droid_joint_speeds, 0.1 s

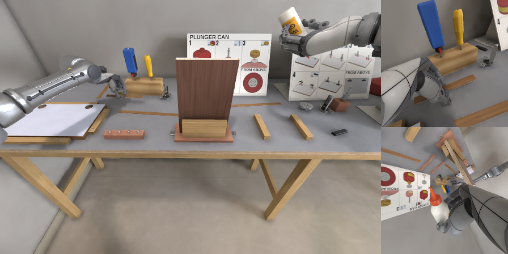R joints 53 44 4 89 -94 71 34, 728 -221 349, 92 35 16, -21 80 -57, 37, tips 14 24 134, 25 76 135, 7 77 135, -11 72 131. L joints 60 66 -52 77 84 -50 32, 800 421 44, 5 -36 -93, -100 -7 -3, 3, tips 17 -36 123, 18 -65 125, 7 -47 73, -11 -44 65. Torso joints 567. Base. Camera 140 12 454, 75 10 -65, 13 -99 0

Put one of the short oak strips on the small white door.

[0.00, 0.00, 0.00, 0.01, 0.00, 0.00, 0.00, 0.79, 0.000, 0.000, 0.000, 0.000, 0.000, 0.000, 0.000, 0.000, 0.000, 0.000, 0.000, 0.000, 0.02, 0.09, -0.01, 0.33, -0.16, -0.05, 0.35, 1.00, 0.000, 0.000, 0.000, 0.000, 0.000, 0.000, 0.000, 0.000, 0.000, 0.000, 0.000, 0.000, 0.001, 0.000, 0.000, 0.00]
